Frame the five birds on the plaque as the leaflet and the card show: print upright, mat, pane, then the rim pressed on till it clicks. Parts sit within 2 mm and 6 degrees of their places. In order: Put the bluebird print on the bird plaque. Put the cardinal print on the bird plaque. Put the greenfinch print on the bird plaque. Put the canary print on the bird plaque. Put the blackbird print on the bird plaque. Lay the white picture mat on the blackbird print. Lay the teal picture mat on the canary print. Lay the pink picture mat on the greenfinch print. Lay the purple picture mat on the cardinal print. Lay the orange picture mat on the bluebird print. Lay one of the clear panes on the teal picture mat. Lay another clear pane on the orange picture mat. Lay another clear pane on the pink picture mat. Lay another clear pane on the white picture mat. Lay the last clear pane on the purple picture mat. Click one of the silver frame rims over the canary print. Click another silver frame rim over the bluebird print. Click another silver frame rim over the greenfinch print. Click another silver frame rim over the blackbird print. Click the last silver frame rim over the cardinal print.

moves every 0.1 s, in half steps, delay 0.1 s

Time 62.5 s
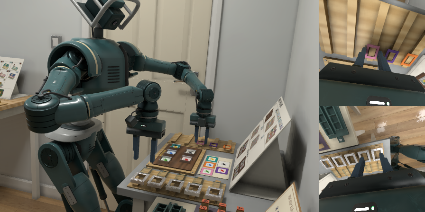C513 R496599475500600500404500530043e431556439 L555620585499600500596501471033e532546653

L489468485e506482494
L474476466e511486479
L456484437e517496457
L442490416e522502434
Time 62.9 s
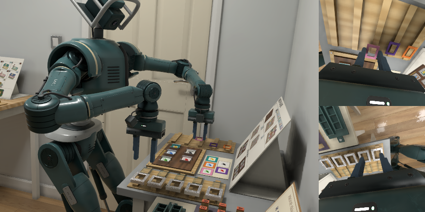C513 R496599475500600500404500530043e431556439 L551614580500600500596501471033e533543652

L434494406
L434498406498500500500
L434500408
L434500408
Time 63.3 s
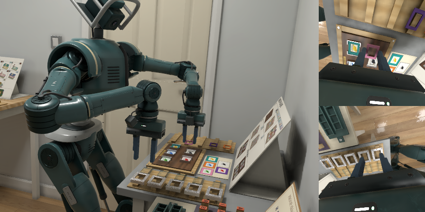C513 R496599475500600500404500530043e431556439 L538613560499600500596501471033e537545636

L434502406
L432504406
L434506408
L436508412
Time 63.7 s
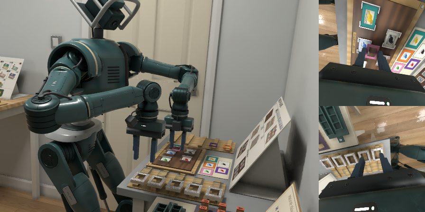C513 R496599475500600500404500530043e431556439 L523613540500600501596501471033e538547616

L447510427
L465510450
L482506477
L495502492
